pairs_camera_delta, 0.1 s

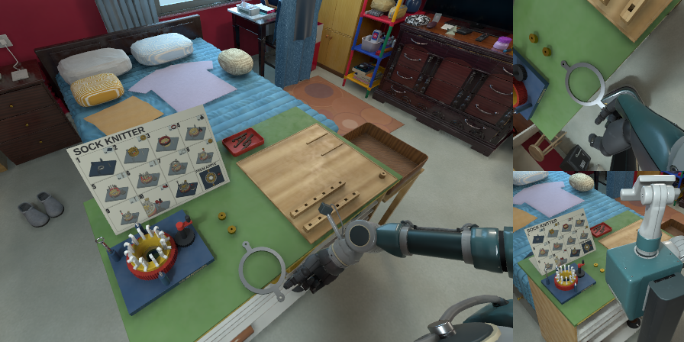R 80 279 626, -82 54 -17, 6 38 92, 9, tips 15 29 124, 15 64 126, 7 43 74, -10 40 66, -21 39 59. Base. Head -20 47. Camera 746, 0 -68 -73

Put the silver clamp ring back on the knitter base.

position x=+36 y=+15 z=+10 rotation rx=-3.5 ry=+0.7 rz=+10.8 grip=+1 thumb thumb_x=+0 thumb_y=+0 thumb_z=+0 index index_x=+0 index_y=+1 index_z=+0 middle middle_x=+0 middle_y=+1 middle_z=+0 ring ring_x=+0 ring_y=+0 ring_z=+0 little little_x=+0 little_y=+0 little_z=+0 | base forward=+0 left=+0 turn_left=+0.0
